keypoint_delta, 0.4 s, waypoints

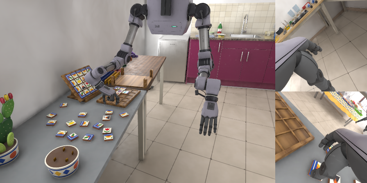R -198 609 1167, 1 100 0, 100 -1 -3, 66, tips 15 6 125, 24 87 126, 5 87 125, -11 40 66, -27 37 60. L 343 592 843, 0 100 0, 39 0 92, 96, tips 15 12 123, 26 -105 124, 5 -106 125, -16 -106 122, -40 -102 103. Base. Camera 676, -1 41 91, 100 2 0

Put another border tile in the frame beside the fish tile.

R491512470497499499497501500t500500500i500500500m500500500r500500499l500500499 L500500500499501501499501501 B500499500
